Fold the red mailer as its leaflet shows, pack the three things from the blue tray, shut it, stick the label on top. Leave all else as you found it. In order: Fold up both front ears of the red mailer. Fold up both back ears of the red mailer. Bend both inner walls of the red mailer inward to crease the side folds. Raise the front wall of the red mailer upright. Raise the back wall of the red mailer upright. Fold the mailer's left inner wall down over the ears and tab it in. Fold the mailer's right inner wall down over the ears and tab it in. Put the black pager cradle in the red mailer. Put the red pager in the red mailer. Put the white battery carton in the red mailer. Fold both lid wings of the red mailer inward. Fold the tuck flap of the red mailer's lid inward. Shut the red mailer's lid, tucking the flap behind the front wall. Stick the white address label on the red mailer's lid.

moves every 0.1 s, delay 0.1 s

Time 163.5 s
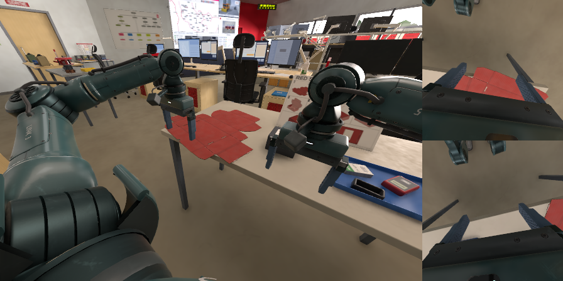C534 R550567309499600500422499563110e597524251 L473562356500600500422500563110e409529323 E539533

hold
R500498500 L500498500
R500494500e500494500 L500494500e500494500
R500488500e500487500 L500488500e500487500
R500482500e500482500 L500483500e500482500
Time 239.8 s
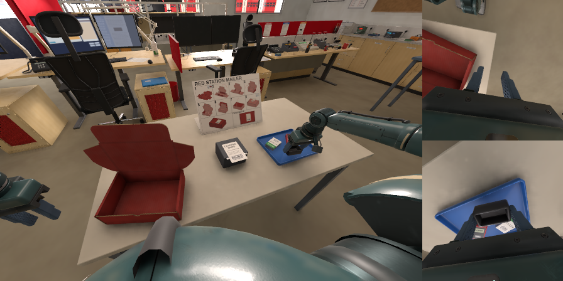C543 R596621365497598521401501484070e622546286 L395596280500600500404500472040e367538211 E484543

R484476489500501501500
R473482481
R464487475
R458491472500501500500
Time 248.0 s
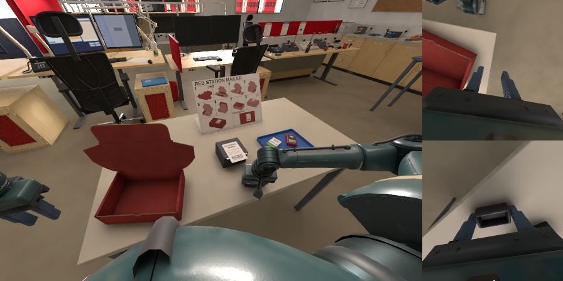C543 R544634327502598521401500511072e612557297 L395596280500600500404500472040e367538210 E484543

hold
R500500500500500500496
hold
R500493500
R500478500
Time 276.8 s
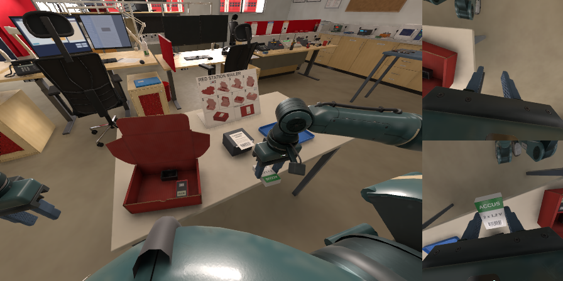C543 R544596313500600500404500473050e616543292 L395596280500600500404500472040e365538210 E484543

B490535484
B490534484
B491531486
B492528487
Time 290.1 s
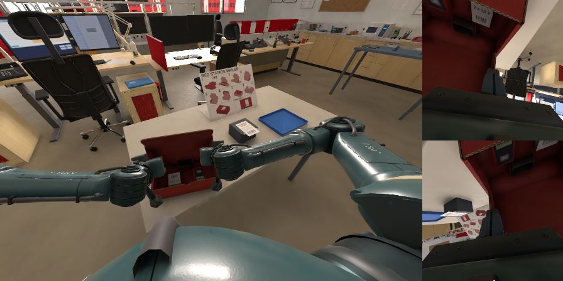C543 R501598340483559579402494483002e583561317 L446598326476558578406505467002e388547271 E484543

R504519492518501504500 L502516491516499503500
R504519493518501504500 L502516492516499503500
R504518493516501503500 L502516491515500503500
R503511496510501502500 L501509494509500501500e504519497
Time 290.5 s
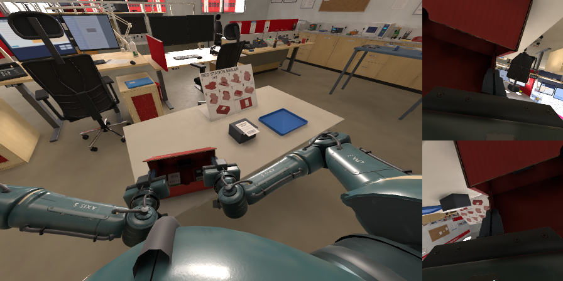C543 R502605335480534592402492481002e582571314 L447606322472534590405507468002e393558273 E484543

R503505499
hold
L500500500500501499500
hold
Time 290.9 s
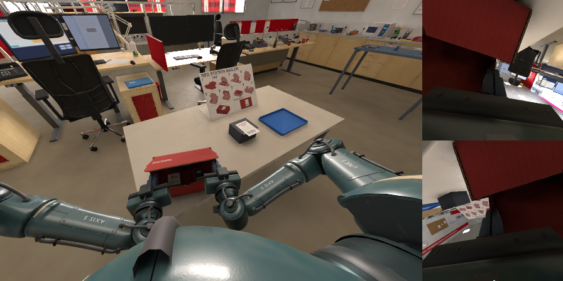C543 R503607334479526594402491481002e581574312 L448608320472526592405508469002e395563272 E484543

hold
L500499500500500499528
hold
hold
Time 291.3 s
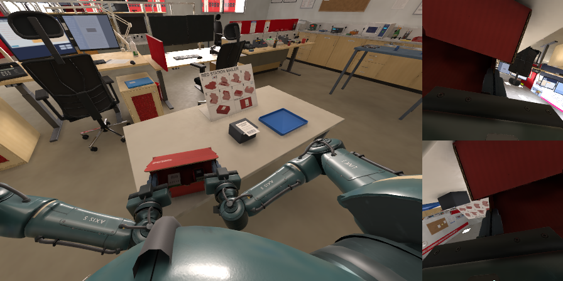C543 R503607334479526594402491481002e581574312 L448608320472526593405508469002e395563272 E484543

hold
hold
hold
L499500498
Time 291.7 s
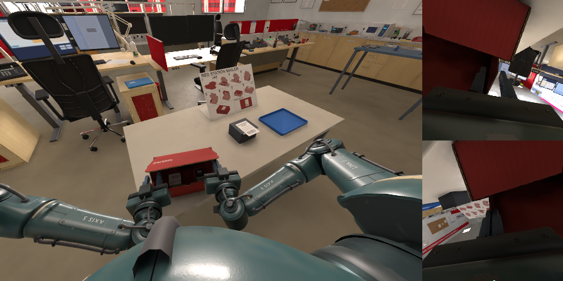C543 R503607334480526594402491481002e581574312 L448608320472526593405509469030e395563272 E484543

L498496484499501502500e491507489
L496492472499503503500e484512478
L491492478501506505500e480506475
L487495491503508507500e477497475
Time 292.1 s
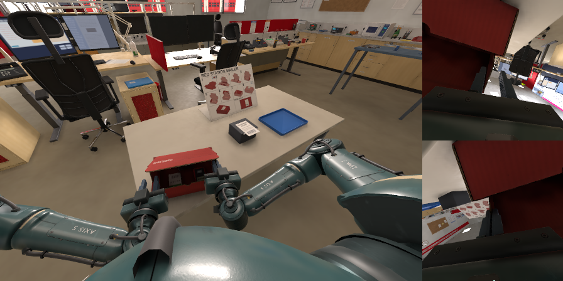C543 R503608334480526595402491481002e581574312 L447607315473526593405507470030e391566267 E484543

L486497498504510508500e477493473
L487496499505510508500e477492471
L491495499505510507500e482494473
L496496500505509506500e486497477
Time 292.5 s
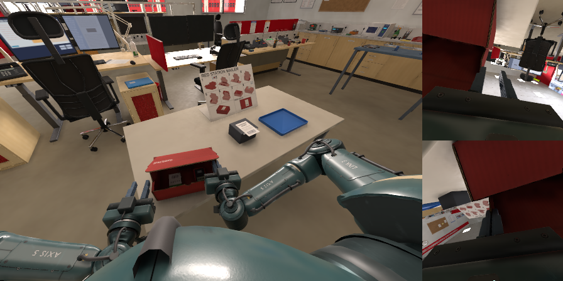C543 R503608334480526595402491481002e581574312 L441604311483520597401497483030e381564255 E484543

L498496500505509506500e488498478
L498495501506510506500e487496476
L499493501507512507500e488494475
L500493501507512508500e489493477
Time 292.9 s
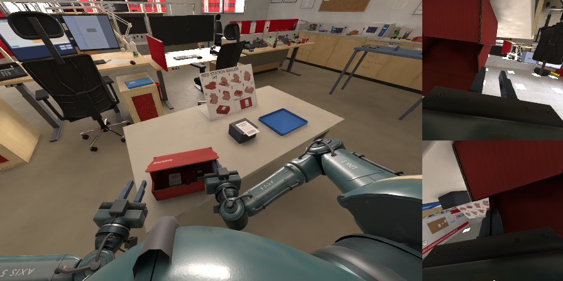C543 R503608334480525595402492481002e581574312 L439602311498510599401487499030e375562245 E484543

L500494501507513508500e491494476
L500494500508514508500e491493475
L500493500508513508500e493493479
L500493500508513508500
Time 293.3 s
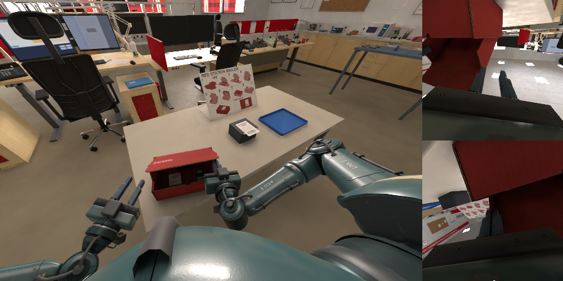C543 R503608334480526595402492481002e581574312 L439599311517499599405473516030e371559234 E484543

L499494500508514508500
L500494499508514508500
L500494499508514508500e497494487
L500495499508514508500
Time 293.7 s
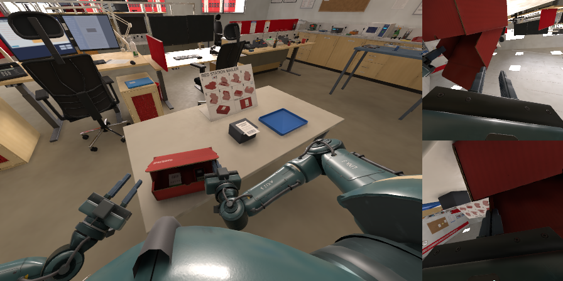C543 R503608334480525595402492481002e581574312 L439596311538491592414459531030e369555228 E484543

L499495499508513509500
L500494499508513509500
L500494499508514508500
L499495499508514508500
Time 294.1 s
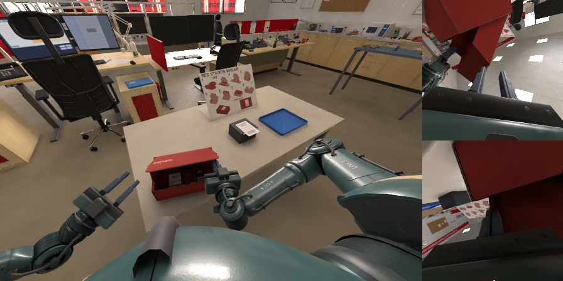C543 R503608334480526595402492481002e581574312 L439594310557487581429444542030e368552225 E484543

L499495498508514508500
L500495498508514509500
L500495498508514509500
L499495498508513508500
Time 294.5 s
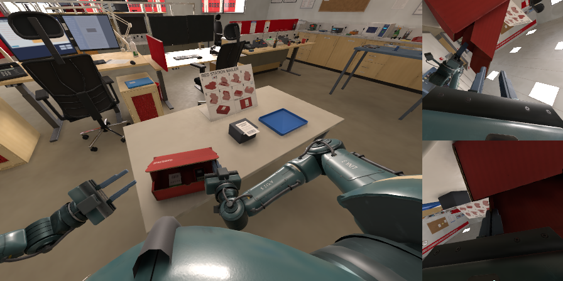C543 R503608334480525595402492481002e581574312 L439591310575487565447430548030e368548227 E484543

L499496498508513508500
L499497497508513508500
L500496498507512507500
L500496499506511507500e502490513
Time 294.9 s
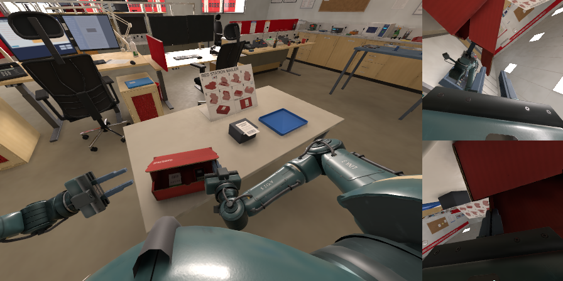C543 R503608334480525595402492481002e581574312 L438590309587491549464420548030e368545231 E484543

L500497499505510506500e503490515
L504497500505509505500
L518496504505508505500
L532495509505508505500
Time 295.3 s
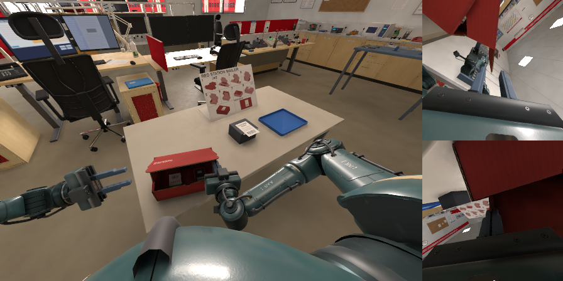C543 R503608334480526595402492481002e581574312 L439589308595497532482412544030e369541237 E484543

L535496510503506503500
L530499508501502501500
L517500504
L506500501
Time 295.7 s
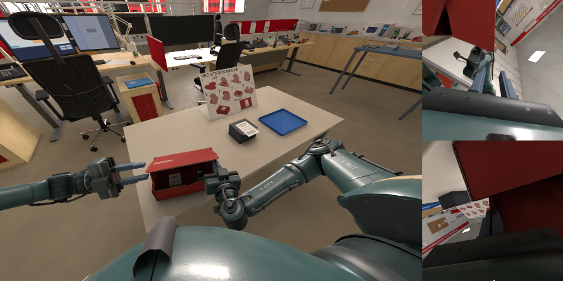C543 R503608334480526595402492481002e581574312 L453587312597500524490409541030e372541246 E484543

hold
hold
R500501500499501500520 L499501500500500500470
L500502499
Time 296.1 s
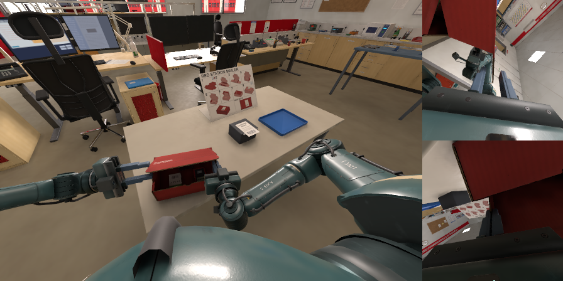C543 R503608334480526595402492481002e581574312 L454587312597500524490409541030e372541247 E484543

L500503499
L500503499
L500504499
R501499498500500500500 L501502498
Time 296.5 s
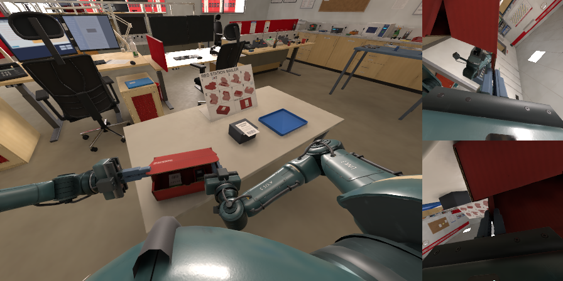C543 R503609334480526595402492482012e581575312 L454588311597500524490409541003e372542247 E484543

R509495487500499499500e506498500 L501502499
R519492478500497496500e517500493 L500501499502500501500
R527494490500495492500e534492488 L500503499508500502500
R531498509500494488500e542477488 L500505499515500504500
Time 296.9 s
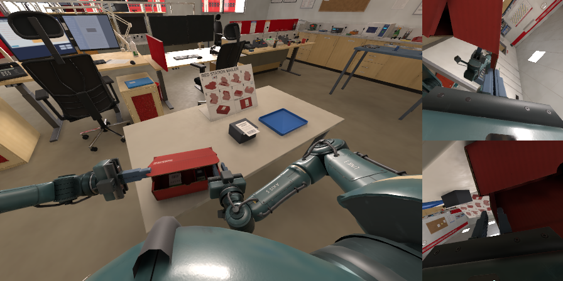C543 R507606329479527594402494480022e584574311 L454588311597500524490409541002e372542247 E484543

R524499520498494486500e534469493 L501506499518500505500
R515498523496494485500 L500506500519500505500
R511498524495494484500 L500506500519499505500
R509498523494494484500 L500505499518499504500
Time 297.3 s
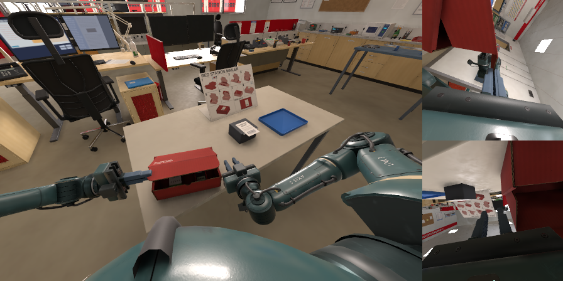C543 R518605336476534591405513470022e599563307 L455591310597500524496402518002e372545246 E484543

R506498518495495487500 L500504499515500504500
R503498513497496490500 L500504500511500503500
R501498511497496492500 L500503501510500502500
R500498511497496492500 L500504501510499503500
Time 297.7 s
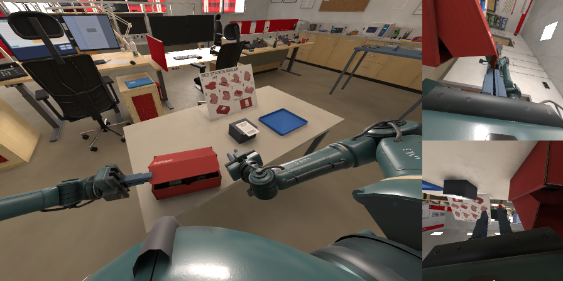C543 R521605344477545586413530461022e603554307 L455593310597500524501400496002e372547245 E484543

R499497513496494489500 L500504501513499503500
R498496514495493487500e496482506 L500506501517500504500
R496495515495492487500 L500506501519500505500
R493495514495491486500 L500506501519500505500e502500505
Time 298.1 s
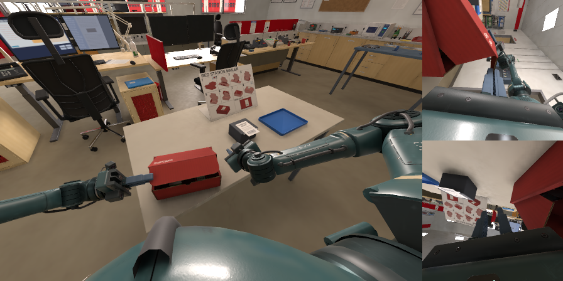C543 R520603349478554581423541452022e603548308 L455595310597500524506403477002e372550245 E484543

R492495514495490486500 L499506502518500505500
R492495514495490486500 L499506503518500505500
R492495513495490486500 L499506503518500505500
R491494512495490486500 L499506504519500505500e503503506
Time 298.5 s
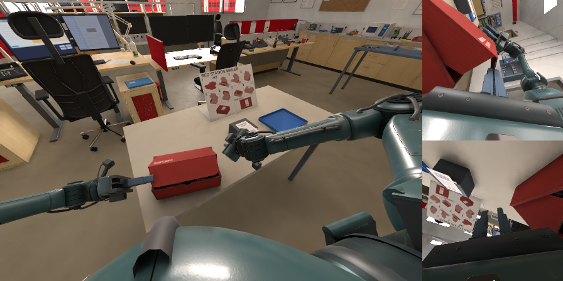C543 R517601356479564574441552438022e599540311 L454598311597500524512413452002e373551246 E484543

R490495511494490487500 L499505504519500505500e503501507
R488496510495491488500 L499505503517500504500
R487497506496492490500 L500504503514500504500
R486498503496492493500 L500503502511500503500e502499505
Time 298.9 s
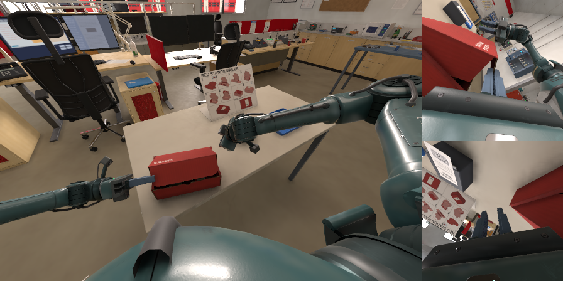C543 R512599361482574565462556427022e592533316 L454600313597500524517430430002e374552248 E484543

R486498503496493494500e483488507 L500503501510500503500
R485498503497493493500 L500502502508500502500
R478498502496490491500 L500499500498500500500
R471499502494488490500 L500495498487500497500
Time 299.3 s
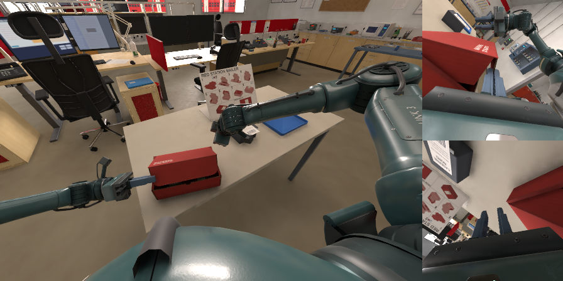C543 R506598362484579559477555420022e585529319 L454601314597500524520442421002e375553250 E484543

R468498502494488490500 L500492498483500496500
R468499501494488490500 L501492498483500496500
R466501500493488490500 L501493497483501496500
R463504499492490492500 L500493498483501496500
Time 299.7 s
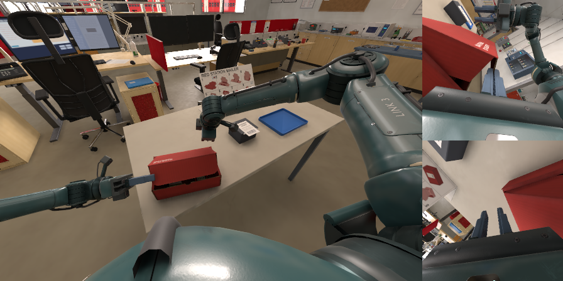C543 R492597363487586549502549413022e570526323 L454598313597500525516424437002e374549249 E484543

R457509497492492494500e452505504 L500492498483501496500
R453513495491494495500 L500491499483500496500
R451515495490496496500 L500491500483500496500
R453517496491496497500 L500491501483501496500
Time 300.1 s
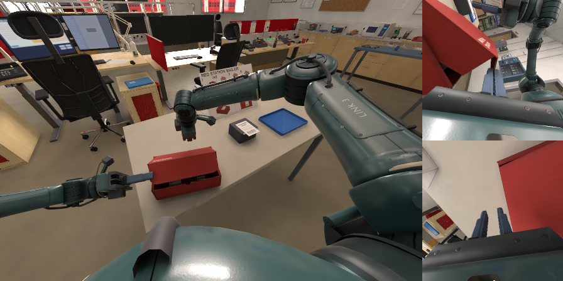C543 R473601361491593535518536408022e548528325 L454595312597500525510409460002e374545249 E484543

R463525498493497497500 L500491501482501495500
R477532501496499498500 L500491500483500496500e499495498
R490522503 L500495500490500498500e499497498
R498507502
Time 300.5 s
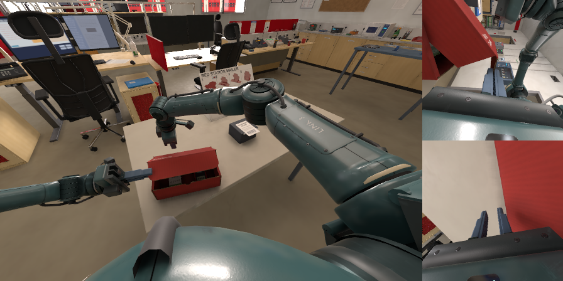C543 R457612360495597523523524406022e528540322 L454591313597500525504401486002e373542249 E484543

hold
hold
hold
hold
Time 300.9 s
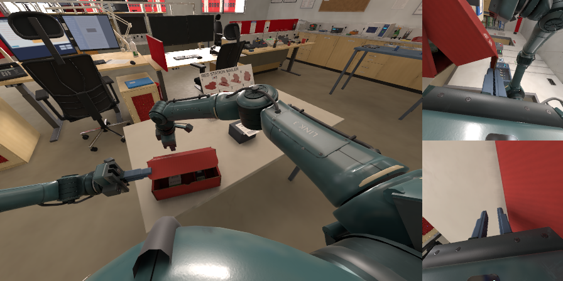C543 R456614360494597524523524406022e527541321 L454591313597500525503401488002e373542249 E484543

R500500501
R500500502
R500500501
hold
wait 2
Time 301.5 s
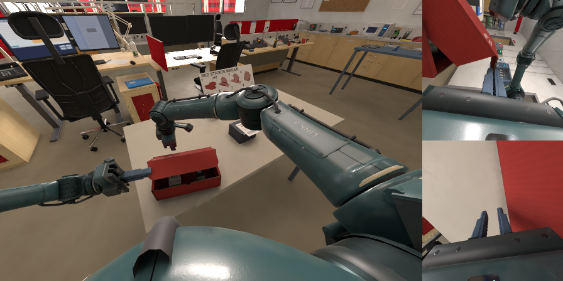C543 R456614361494597524523524406022e527541321 L454591313597500525503401488002e373542249 E484543

R500500500500499500478 L501500500500501500514
hold
hold
hold
hold
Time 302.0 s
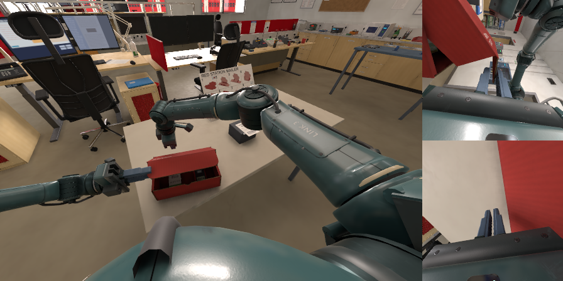C543 R456614361494597524524524406002e527541321 L454591313597500524503401488016e374542250 E484543

hold
R500502499499500500500 L487499497498500500500
R499508498 L466497493496500499500
R497512496498500499500 L464489492495500498500
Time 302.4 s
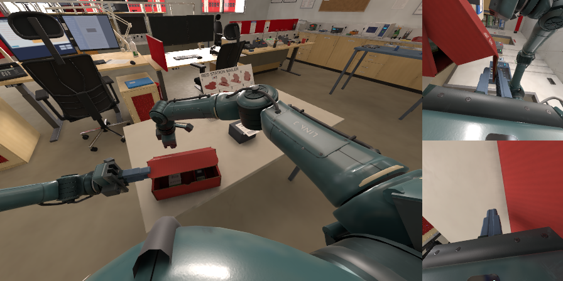C543 R456615360494597523524524406000e527541321 L452591312597500524503401489016e373541248 E484543

R496513496498500499500 L483479493496500499500
R497512496498500500500 L502473496498500501500
R498512496498500500500 L510473499498500504500
R498510497498500500500 L509480501498500504500
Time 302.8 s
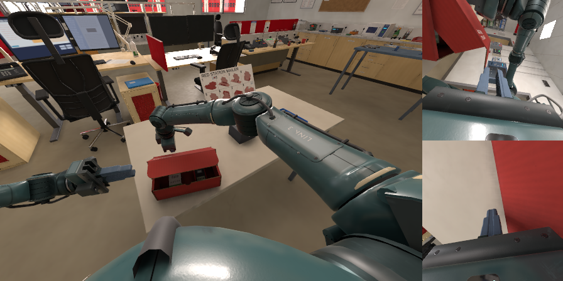C543 R455620359495598520524521405000e525545320 L443583309597501524502400495016e370536241 E484543

L504491501500500502500
hold
L500500500500500500500
hold
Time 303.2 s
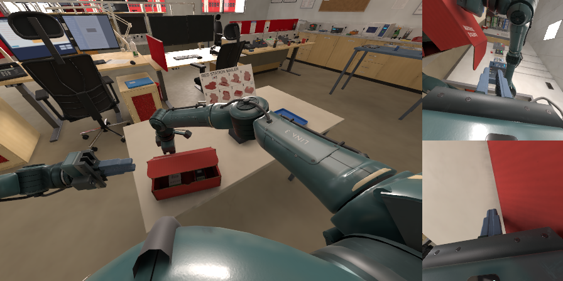C543 R454622358495598518524519405000e524547319 L446577309597505524506400496016e370532239 E484543

hold
L521503504500499505500
R501501500499500499500 L542506509500499511500
R502500501 L544509510498500513500
R501500501499500500500 L535512508496499512500
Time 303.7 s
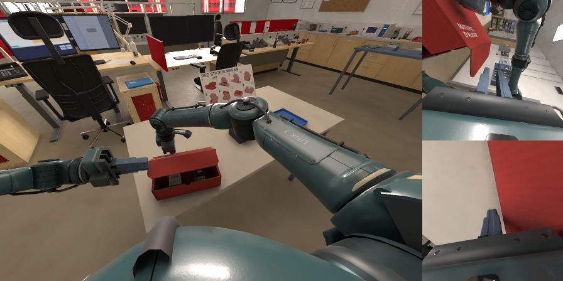C543 R454623358496598518524518405000e523547319 L457579312596515525517401497016e371530243 E484543

R500500502 L521515504497499512500
R500502502 L509517501500499512500
R499503501 L504517498506499511500
R499505501 L502516495511499510500
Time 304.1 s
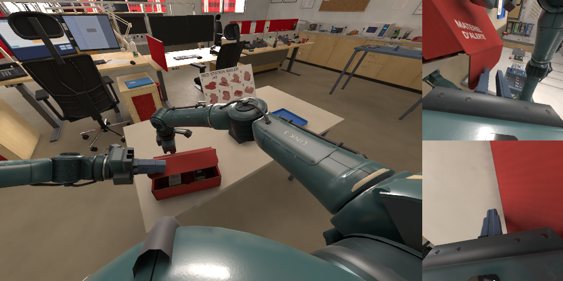C543 R455623359495598517524518405000e523548319 L466586314591533526534406499016e376525252 E484543

R500505501 L501514495515499508500
R500504501 L501513496517500505500e493519491
R500504501e497500499 L501513496517500504500e495520491
R500505501 L501513497517500505500e494524490
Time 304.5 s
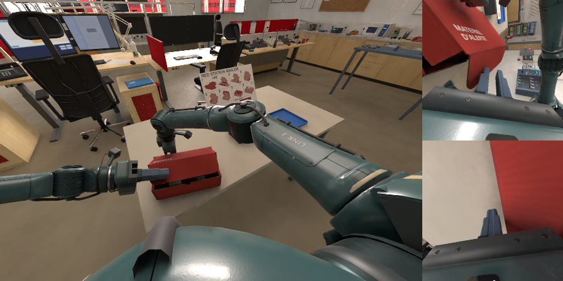C543 R454625359496598517524518405000e522549319 L467592311587535535544413478016e374531249 E484543

R500503501 L500512498517500505500e494525489
R500503501 L500511499517500504500e496526489
R500502501 L500510500517500504500e497527488
R499502500 L500510500517500504500e498528487
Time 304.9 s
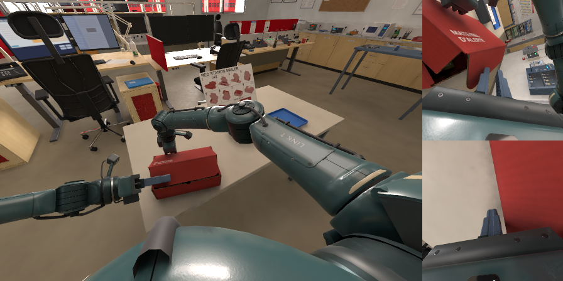C543 R455626360495598517524518405000e522549318 L467597310585530544549425456016e371541245 E484543

R500503500 L499510501517500504500e499526488
R500503500 L499510502517500505500e500525488
L499509503517500505500e501523489
R500501500 L499509504517500504500e503522492
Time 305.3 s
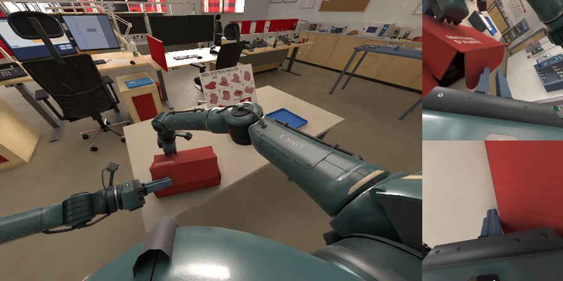C543 R454627360495598517524518405000e521550318 L467601311583524550553440441016e371553239 E484543

R500502500 L499509504517500504500e503521492
L499508504517500504500e504519494
R500502500 L499508505517499504500e505518496
R500503500 L499508505518499505500e505518495
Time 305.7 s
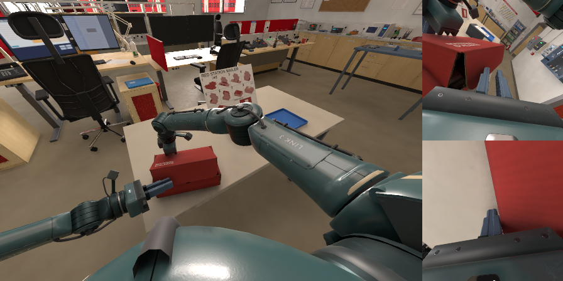C543 R454627360495598517524518405000e521550318 L466605312582514556557463426015e372562236 E484543

R500503500 L499507505518500505500e506518496
R500503500 L499507506516500504500
L499504504510500502500
hold
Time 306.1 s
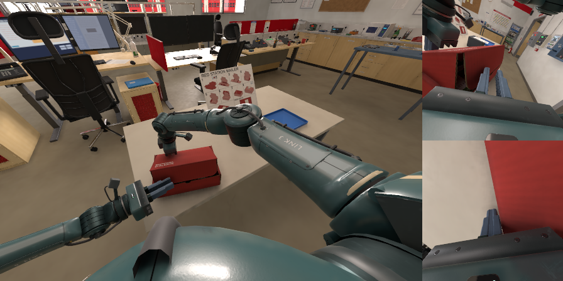C543 R454628360495598517524518405000e521551318 L466608314581506558559486420015e375569234 E484543

L500500502
hold
hold
R500501502500501500500 L500500503
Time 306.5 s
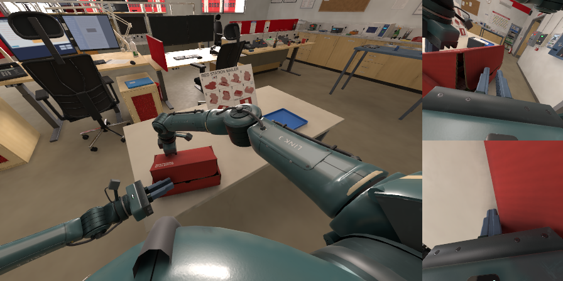C543 R454628360495598517524518405000e521551318 L466608314581505558558487420015e375570234 E484543

R500502504 L499500505500501500500
R501503505 L499501506
R501503504500501500500 L500501505501501500500
R500503503 L500503503502500501500
